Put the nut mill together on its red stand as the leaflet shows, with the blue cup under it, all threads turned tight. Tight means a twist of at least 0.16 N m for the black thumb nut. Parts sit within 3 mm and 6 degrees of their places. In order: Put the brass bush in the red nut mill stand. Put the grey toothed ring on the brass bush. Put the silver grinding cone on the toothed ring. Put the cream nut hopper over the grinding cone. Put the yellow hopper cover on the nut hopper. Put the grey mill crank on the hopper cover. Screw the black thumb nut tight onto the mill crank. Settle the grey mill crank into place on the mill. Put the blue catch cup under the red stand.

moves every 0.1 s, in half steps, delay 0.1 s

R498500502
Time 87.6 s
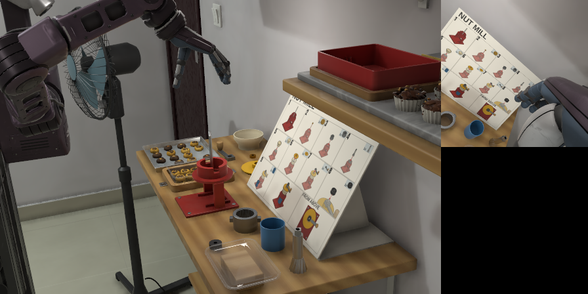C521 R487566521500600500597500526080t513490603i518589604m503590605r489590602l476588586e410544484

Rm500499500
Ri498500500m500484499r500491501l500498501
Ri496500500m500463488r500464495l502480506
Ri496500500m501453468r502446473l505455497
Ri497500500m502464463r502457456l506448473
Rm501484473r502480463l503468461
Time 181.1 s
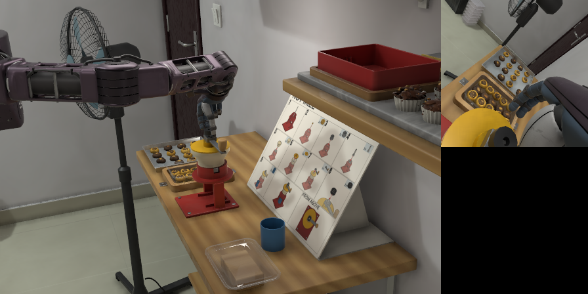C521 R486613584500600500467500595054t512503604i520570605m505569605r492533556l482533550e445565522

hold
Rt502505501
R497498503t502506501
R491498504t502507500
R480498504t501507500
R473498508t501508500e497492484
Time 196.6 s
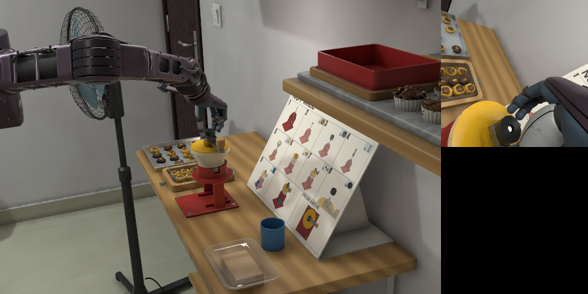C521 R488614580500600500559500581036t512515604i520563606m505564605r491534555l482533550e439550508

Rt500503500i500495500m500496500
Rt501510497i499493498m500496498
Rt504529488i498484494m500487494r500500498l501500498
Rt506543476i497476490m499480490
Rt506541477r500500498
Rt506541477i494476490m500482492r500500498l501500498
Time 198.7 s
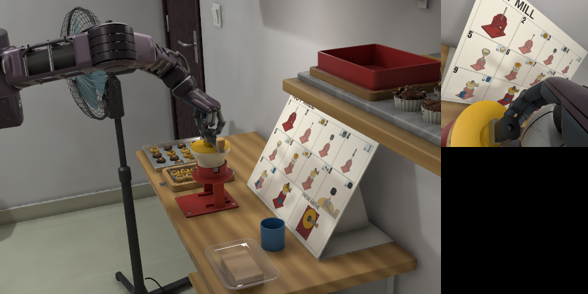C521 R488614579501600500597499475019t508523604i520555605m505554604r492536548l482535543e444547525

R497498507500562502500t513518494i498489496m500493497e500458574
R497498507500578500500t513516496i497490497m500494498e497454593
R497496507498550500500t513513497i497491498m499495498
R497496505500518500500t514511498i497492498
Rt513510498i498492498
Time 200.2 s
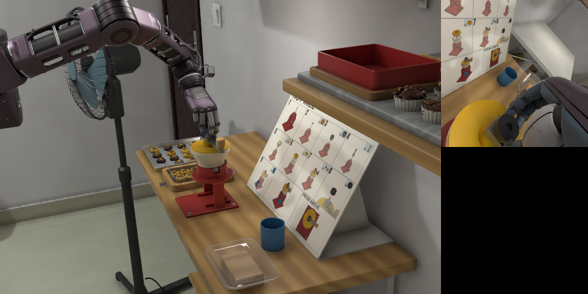C521 R487614579500600500549500413016t505525603i520555605m505552603r492536547l482535543e442538551

Rt501501500i500499500m499500500
Rt500498500i500502500m500502500
Rt501496500i500504500m500503500
Rt505490501i500509500m500509501r500500501l500500501
Rt509484501i500514500m501516501l500499503
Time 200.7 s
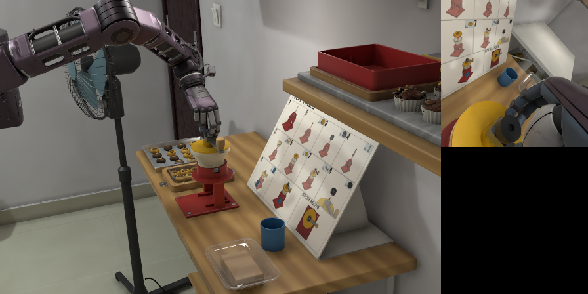C521 R488614580500600500549500413026t504520603i520560605m504558604r492536548l481535543e442538552

Rt508487501i500510500m501517500r500498505
Rt505493501m501509501r500499503l501499504
R496498499t502499500m500501500
Rr500499503l500500503
R496498501500482500500t501501500m500498500
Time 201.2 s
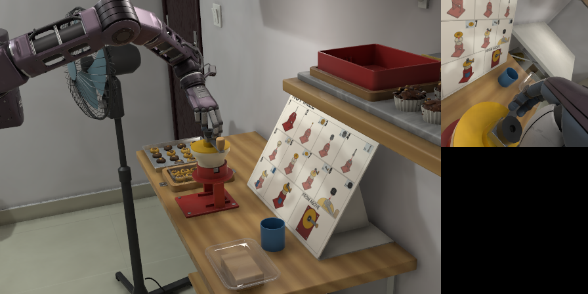C521 R488614580500600500549500413050t512508604i520570606m505571605r492535551l482533547e442537551

R498498502500442500500r500499503e495474466
R496498501500408500500r500500502l501499502
R494500499500392500500l501499501e502498397
R494500501500390502500e509538371
R498500500500392500500e505566364
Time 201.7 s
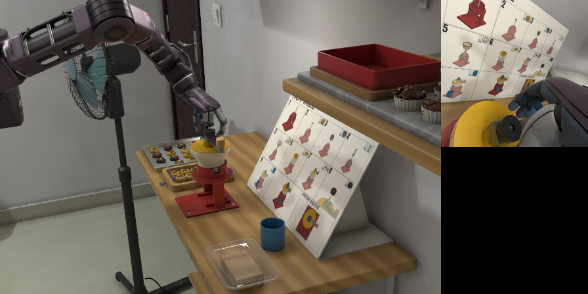C521 R487614580499600500595501469048t512509604i520570606m505570605r492534555l482533550e442536532

R500498500502392500500
R500498500502392500500e484550399
R498496502502412498500
R500498500502452498500
hold
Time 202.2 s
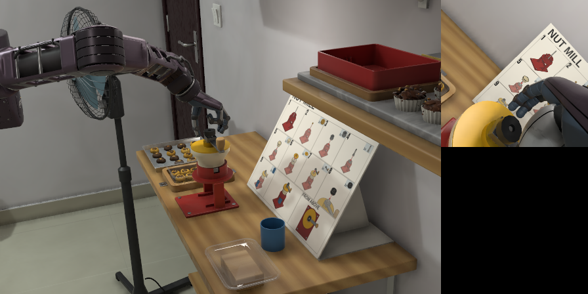C521 R488613580501600500589499545048t512509604i520570606m505570605r492534555l482533550e440546511

hold
hold
Rt500511500i500490500m500489500
Rt500512500i500488500m500488500
Rt500512500i500488500m500488500
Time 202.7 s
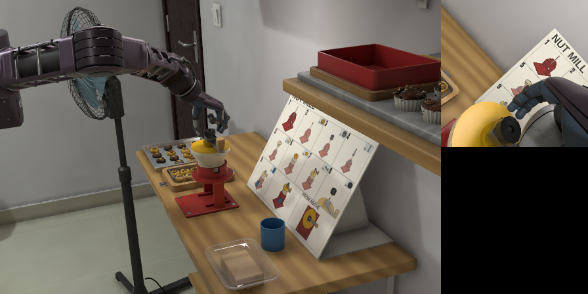C521 R488613580500600500589500545038t512514604i520565606m505564605r492534555l482533550e440546511

Rt501503499i499497499m500498499
Rt502517495i499492497m500493497r500500499l500501499
Rt504533486i498485494m499486493r500500497l500500498
Rt504535484i498484494m499484493
Rt505537481i498482494m500484493l501500498
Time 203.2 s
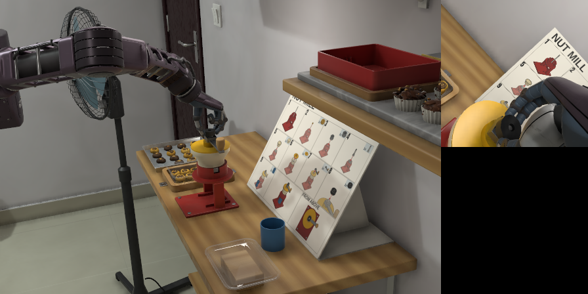C521 R487614580500600500589500545020t512523603i520556604m504555603r492534553l482533548e440547511

Rt507540478i497480493m500483492r500500498l501501498
Rt507541476i497479492m500482491r500500498
Rt506538478i497480492m499483492r500500498l500500498
Rt506535481i499482493m499485493r500500498l500500498
R499498504500520500500t505532485i499484494m499486494r500500498
R499498504498562500500t505529487i498485495m500488495r500501498l500500498
R499500504498596500500t505526489i498487496m500489496l500501498
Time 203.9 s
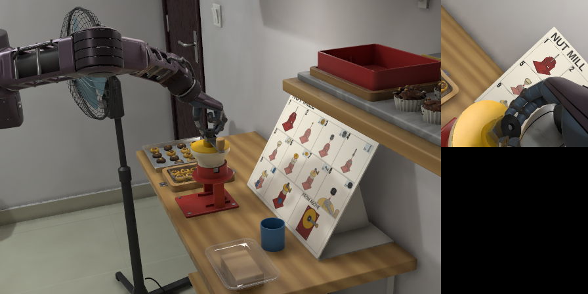C521 R487614580500600501593500536020t511523603i521556604m505556604r492534549l482534545e441547514

R500500502500612500500t508523491i498489497m499490496e522490581
R500498500500594498500t513521493i498492498r499501499e513476581
R500498498498552498500t518519494i497494498
Rt518519495i498497499m499489496l500501500
R496498493500504500500t516519494i498497499m499488495r500501499
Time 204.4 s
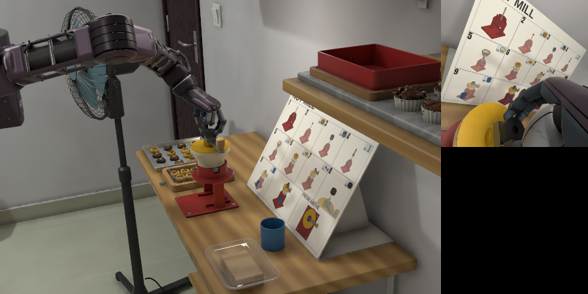C521 R488614581500600500595500469019t506523603i520552604m506559605r491535548l482535543e444544528

Rt515523491i498495498m499486494
Rt515525490i498493498m499484494
Rt508514496i498496499m499491497
R498496492t500501500i500499500m500499500
R498494492t499498500i500502500m500502500
R498492492t500496500i500504500m500504500
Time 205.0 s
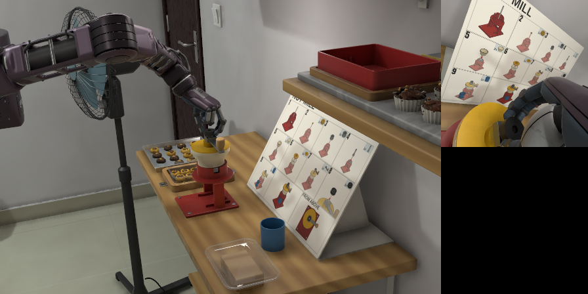C521 R488613581500600500595500469022t507522603i521553604m506560605r492536547l482535543e444544528

R499484494t502490500i500510500m499509500r500500501l500500501e496484499
R499472496500498500500t504486500i500515500m499509500r500500503l500498502e493474497
R502470491500488500500t504490501i499512501r500499503l501498505e490476482
R509480474500476500500r500498505l500499503
R516490452500462500500t502500500i499501500r500499504l500500502
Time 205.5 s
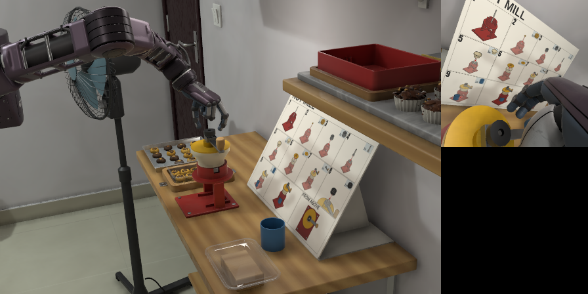C521 R488608578500600500596500473049t511508604i521570605m505570605r492535550l482533546e442539523

R523496434500448500500t501501500r500500503l500500501e475518403
R524498431500444500500t501501500r500500502l500500501e472538400
R520498439500450500500r500500502l500500501e471538414
R515498456500464500500l500500501
R506498480500482498500l500500501
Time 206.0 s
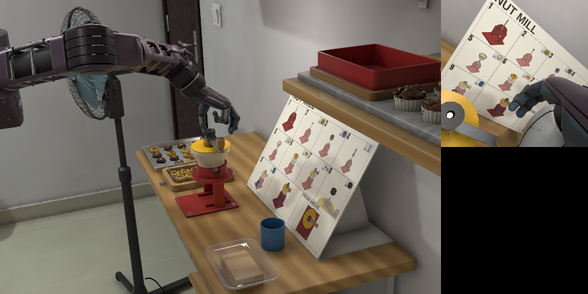C521 R494608564500600500599500511048t512509604i520569605m505570605r492534554l482534548e437545505

hold
hold
R497514503t500505500i500495500m500496500l501499501
R497528503t500513500i500488500m500488500
R497532503i500488500
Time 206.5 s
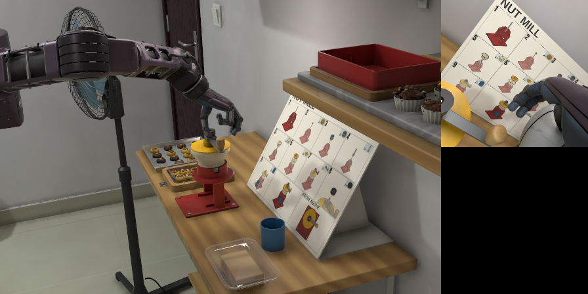C521 R495609561501600500598499519046t512510604i520569605m505569605r492534555l482533549e435547502

R498524502t500511500i500489500m500488500
R498514500t501500500i500499500m500499500
Rt501505499i499497499m500497499r500500499l500500499
Rt500503500i500497500m500497500r500499500l500500501
R497498503t500503500l500500501
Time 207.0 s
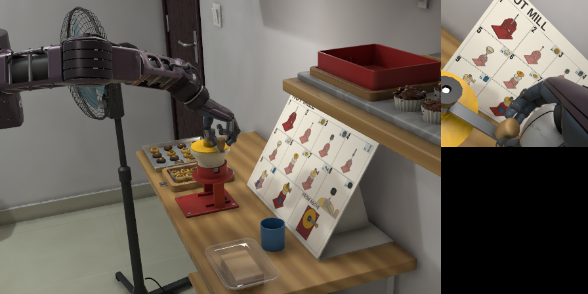C521 R495614561501600500598499519021t513523604i520556605m505557605r492534555l482533549e436549502

R494498501500504500500t500499500i500502500m500501500r500500501
R492498500500508500500t500503499i499500499m500500499r500500499l500500499
Rt500505499r500500497l501500498
Rt500506499i500497500m500497500
Rt500503500m500498500l501500498
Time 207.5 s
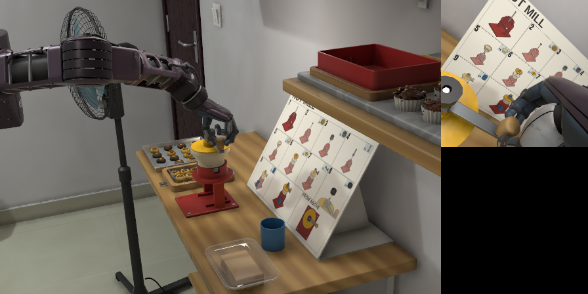C521 R494614561500600500599500516017t513525604i519556605m505555604r492534554l482533549e436549502

Rt500503500i500496500r500500498l500500498
Rt501505499i499496499m500498499r500500498l500500498
R494498501t501507498r500500498l500500498
R492500500t501508498i499495499m500496499r500500498l500500498
Rr500500498
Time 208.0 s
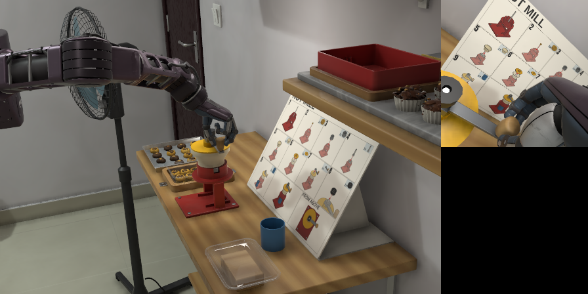C521 R494614561500600500599500516016t513526604i520555605m505554604r492533551l482533546e436549502

Rr500501498l500501498
R496498501
Rm500497499
Rt500507498
Rt500503499i500498499m500499499
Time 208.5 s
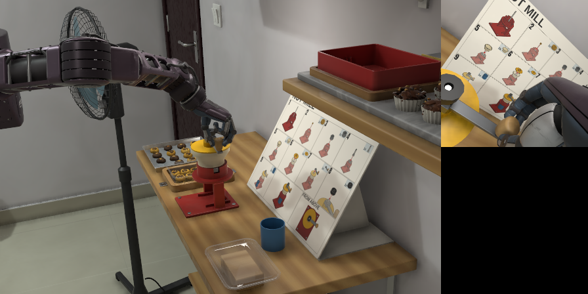C521 R493614560500600500599500516015t513526604i520555606m505553605r492534549l482534544e436549501

R498498502t500499500i500501500m500501500
R498494502t500498500i500503500m500503500
R498492502t500496500i500504500m500504500
R498482500t500491500i500508500m500509500r500500502l500500501
R498470500
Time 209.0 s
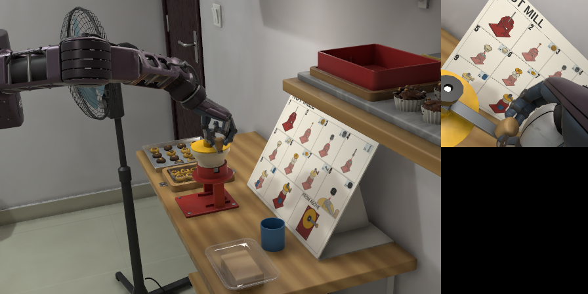C521 R493613561500600500599500516022t513522604i520558605m505556605r492534549l482534544e436549501

R501468494i500504500r500501504l500499504
R505478487500502498500r500500503l500499503
R517500466499504496500r499500503
R529524445501504494500l500500501e489514478
R538548430502504491500m500500501r500500502l500500501
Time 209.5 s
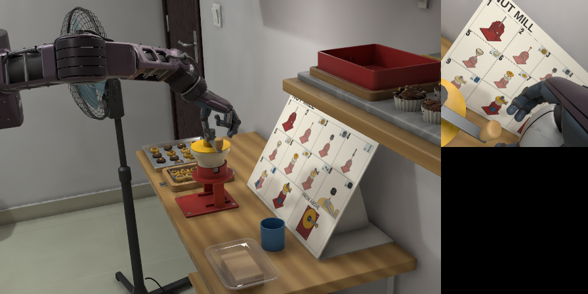C521 R496609556502600500599498514035t513515604i520563605m505563605r492534553l482533548e433549498

R543566423502504489500l501500501e487550470
R542580421500504490500l501500501
R542582421500506490500r500500501l500500502
R541580424499506488500
R541580424501504487500l500500501
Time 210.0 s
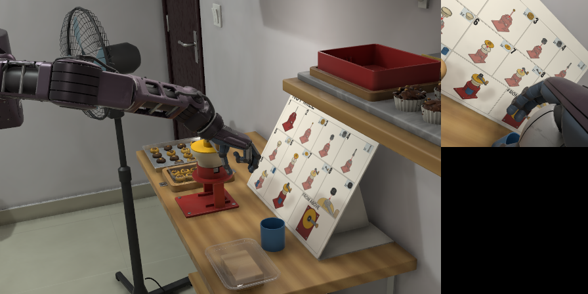C521 R508628536510599501599490510036t513515604i520563605m505563606r492534555l482533550e432561493

R538574428502504489500
R532562440500504492500
R521540463
R507516486
R500502498
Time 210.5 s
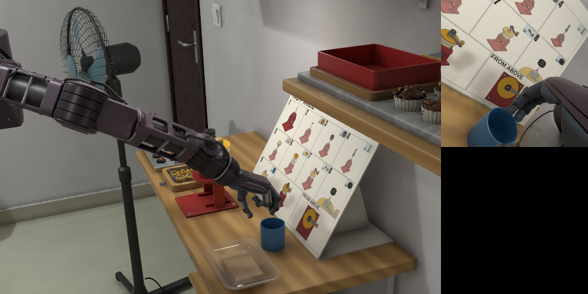C521 R516643521516599501598483507036t513515604i520563605m505563606r492534555l482533550e433569495

R498498502500500498500
hold
hold
R497500503t500501500i500498500m500498500
R497516503t500505500i500495500m500494500
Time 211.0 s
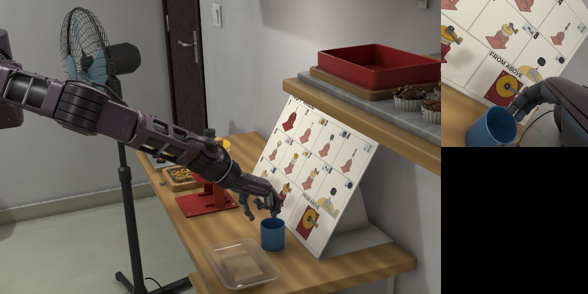C521 R516643521517598501598483507036t513515604i520563605m505563606r492534555l482533550e433570495

R494532501i500495500
R496538501i500495500m500494500
R497530503t499504500i500495500m500494500
R497516503i500495500m500494500
Rt500504500i500494500m500494499
